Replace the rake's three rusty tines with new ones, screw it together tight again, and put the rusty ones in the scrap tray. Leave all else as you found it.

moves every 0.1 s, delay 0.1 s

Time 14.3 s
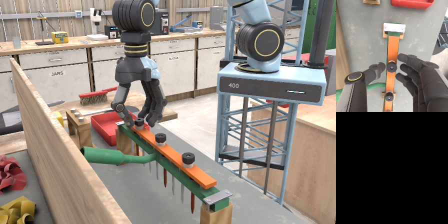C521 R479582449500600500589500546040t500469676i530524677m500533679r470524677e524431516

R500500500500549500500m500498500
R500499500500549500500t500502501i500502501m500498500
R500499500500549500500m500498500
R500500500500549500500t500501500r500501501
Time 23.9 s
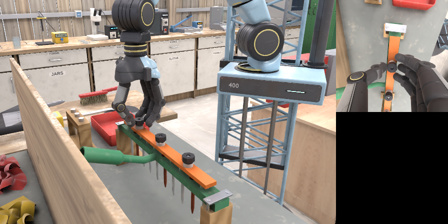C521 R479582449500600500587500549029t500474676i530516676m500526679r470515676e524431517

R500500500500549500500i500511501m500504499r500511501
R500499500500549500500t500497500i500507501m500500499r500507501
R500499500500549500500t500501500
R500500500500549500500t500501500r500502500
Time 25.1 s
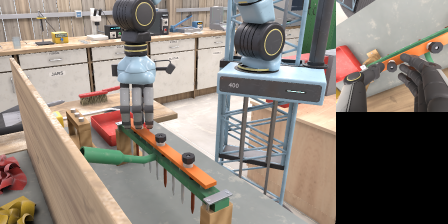C521 R479582449500600499495499400039t500468676i530529678m500530678r470529678e537427502

R500500500500547500500
R500500500500546500500
R500500500500546500500
R500500500500547500500
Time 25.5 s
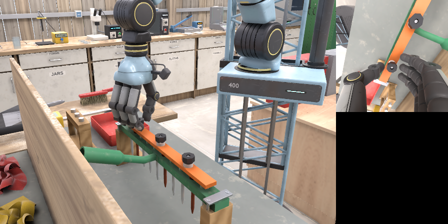C521 R479582449500600500433500426039t500468676i530529678m500530678r470529678e541427497

R500500500500547500500
R500500499500547500500
R500500499500547500500
R500500500500547500500
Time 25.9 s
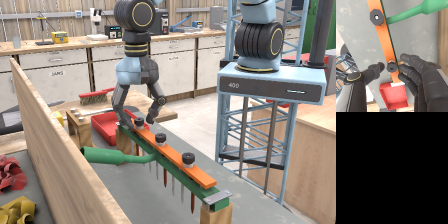C521 R479582449500600500401500485039t500468676i530529678m500530678r470529678e544427492

R500499500500547500500
R501499500500548500500
R501500500500549500500
R500500500500549500500
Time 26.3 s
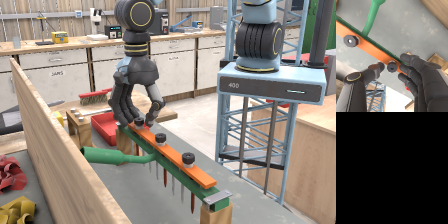C521 R479582449500600500415500552039t500468676i530529678m500530678r470529678e548428487

R500500500500549500500
R500500500500549500500
R500500500500549500500
R500500500500548500500
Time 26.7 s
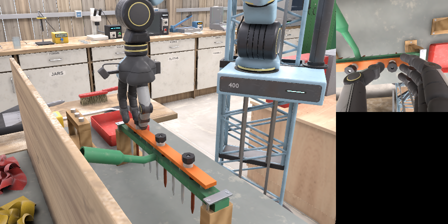C521 R479582449500600500470500595039t500468676i530529678m500530678r470529678e552429482

R500500500500548500500e509504487
R500500500500549500500
R500501500500550500500
R500501499500551500500
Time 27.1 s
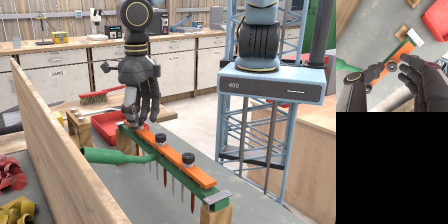C521 R479582449500600500540500592039t500468676i530529678m500530678r470529678e556430476

R500500500501551500500
R500500500501550499500
R500500500500535500500
R500500500
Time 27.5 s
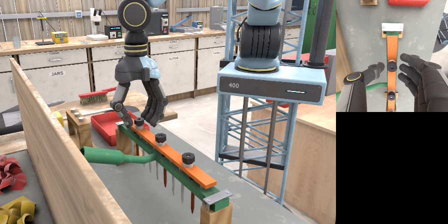C521 R479582449501600500591499542039t500468676i530529678m500530678r470529678e562434468

R500499501500502500500
hold
Rt500501500i500499500
R500500500500499500500t500505500i500496500m500496500r500496500
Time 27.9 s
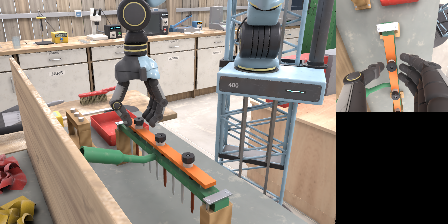C521 R479582449500600500593500537039t500468676i530529678m500530678r470529678e563435466

R500500500500497500500t500508500i500492500m500493500r500493500
R500500500500496500500t500511500i500490500m500490500r500490500e503502496
R500500500500496500500t500505500i500494500m500489500r500490500e505504493
R500500500500497500500t500500499i500495500m500501500r500496500
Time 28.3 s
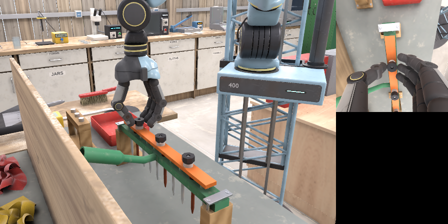C521 R479582449500600500591500541025t500475676i530521678m500524678r470521678e563435466

R500501500500496500500t500503499i500499500m500499499r500501500
R500501500500488500500t500508497i500498499m500496498r500500499
R500500500500478500500t500512497i500497499m500493499r500497499e492494513
R500499500500465500500t500513496i500496498m500492498r500495498
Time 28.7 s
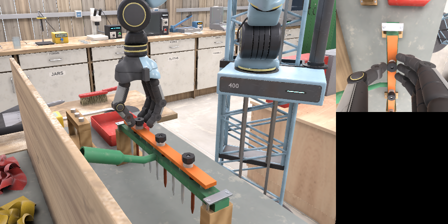C521 R479582448500600500585499552024t500476676i530518677m500524678r470519677e563435466

R500499501500455500500i500497499r500496499
R501500501500450500500i500498499m500491497
R501499501500449500500
R500499501500449500500
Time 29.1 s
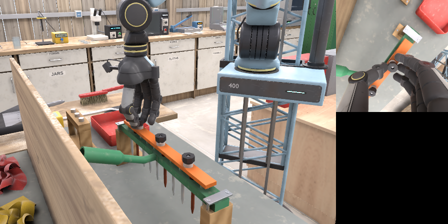C521 R479582448500600501537499593022t500478676i530515676m500524678r470515676e558432473

R500499501499450500500i500499500m500490497
R500499501499450500500
R499499501500451500500
R499499501500451501500
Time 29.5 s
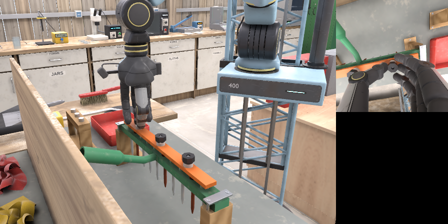C521 R479582448500600500465500594022t500478675i530514676m500524678r470514676e554430480

R499499501499451500500
R499499501499451500500
R499499500500451500500
R499499500500451500500r500499500
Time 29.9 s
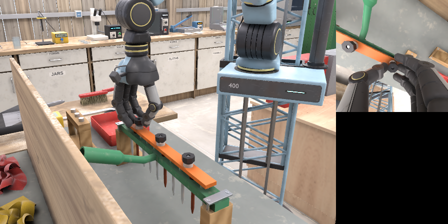C521 R479582449500600500413500548022t500478675i530514676m500524678r470514676e550428486

R498499500500451500500
R498499500500452500500
R498499500500452500500
R498499499500453500500
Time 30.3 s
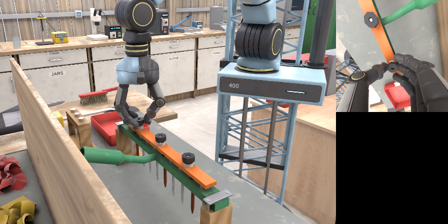C521 R479582449500600501402500480022t500478676i530514676m500523678r470514676e546428491

R499499499499453500500
R499499499499453500500e489499514
R499499499500453500500
R499499499500453500500
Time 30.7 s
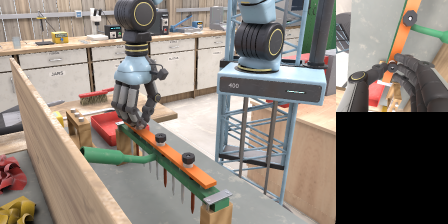C521 R479582449500600500436500423022t500478676i530514676m500523678r470513676e542427496

R499499499500453500500
R499499499500453500500
R499500498500452500500
R500499498500452500500
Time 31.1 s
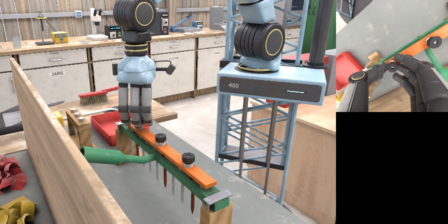C521 R479582449500600500499500400022t500478676i530514676m500523678r470513676e539427500

R500499498500453500500
R500500498500452500500
R500500499500451500500
R501499499500451500500
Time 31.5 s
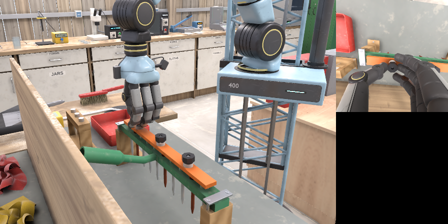C521 R479582449500600500564500423022t500478676i530514676m500523678r470513676e535427504

R501499499500451500500
R501500499500451500500m500490497
R501500499500451500500
R501499499501451500500
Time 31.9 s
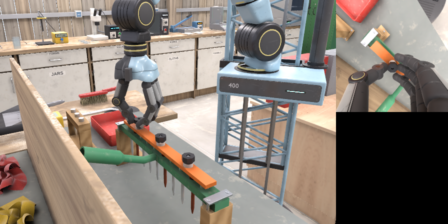C521 R479582449500600500599500483022t500478676i530514676m500523678r470513676e531428509

R501500500501451500500
R501500500500451500500e486505516
R501499500500451500500
R501500501500451500500
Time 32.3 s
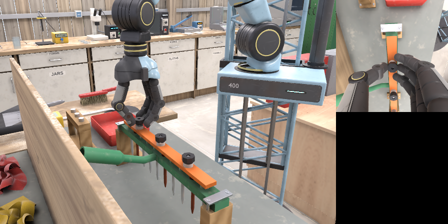C521 R479582448500600500585500552022t500478676i530514676m500523678r470513676e526430514

R501500501500465500500
R501499501500484500500
hold
hold
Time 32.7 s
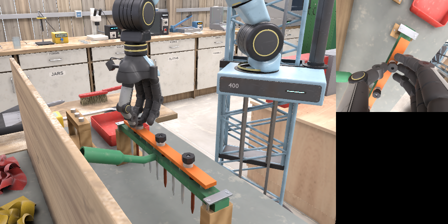C521 R479582448500600500557500582022t500478676i530514676m500523678r470513676e522431519

R501500501500502499500t500509497m500491497e497501503
R501500501500504499500t500504499m500496499e496502504
R500500501500505500500t500499500m500501500e498501503
R501500501500506500500i500501500r500501500
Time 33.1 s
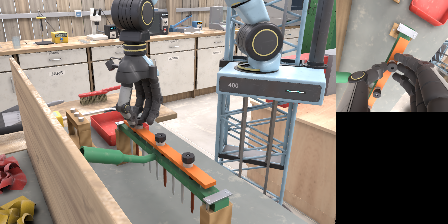C521 R479582448500600500559500580023t500477676i530514676m500524678r470513676e521432520

R501500501500514500500m500501500
R500500501500525500500t500500499i500502500m500501500r500502500
R500500500500537500500t500499500i500503500m500502500r500503500
R500500500500545500500t500495500i500508501m500505500r500508501
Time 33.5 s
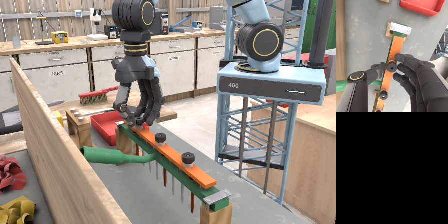C521 R479582449500600500578500562027t500475676i530515676m500525679r470515676e523431519

R500499501500549500500t500492499i500512501m500507499r500512501
R501499500500549500500i500511501m500504499r500511501
R500499500500549500500t500496500i500507501m500501500
R500500500500549500500t500499500m500499500r500504501
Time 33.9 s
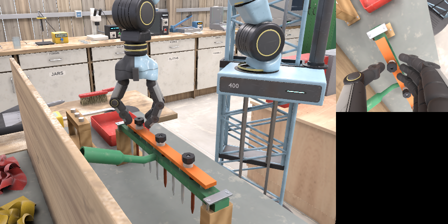C521 R479581449500600500600500497039t500468675i530527677m500531678r470526677e528429513

R500500500500549500500i500502501
R500500500500549500500
R500500500500549500500
R500500500500548500500
